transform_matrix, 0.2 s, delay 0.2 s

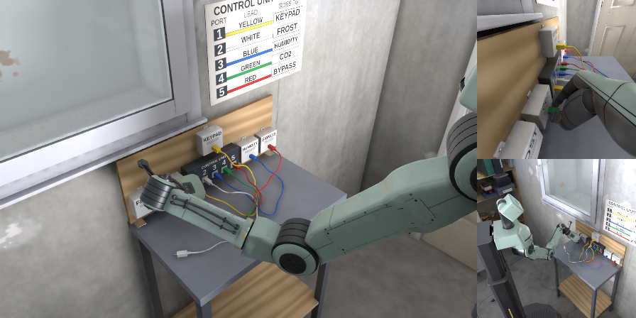R 651 408 68, 58 21 -79, 28 -96 -5, 2, tips 17 41 148, 22 71 151, 8 54 75, -14 51 67. Base. Camera -260 513 834, 78 -25 -58, -32 -95 -1
matrix: 0.764 0.284 0.580 0.651 0.194 -0.958 0.214 0.408 0.616 -0.051 -0.786 0.068; gripper: 0.002; thumb: 0.017 0.041 0.148; index: 0.022 0.071 0.151; middle: 0.008 0.054 0.075; ring: -0.014 0.051 0.067
base: 0.000 0.000 0.000

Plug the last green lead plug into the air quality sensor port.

matrix: 0.765 0.284 0.577 0.650 0.195 -0.957 0.214 0.408 0.613 -0.051 -0.788 0.071; gripper: 0.008; thumb: 0.017 0.036 0.147; index: 0.021 0.077 0.150; middle: 0.008 0.053 0.077; ring: -0.014 0.051 0.069
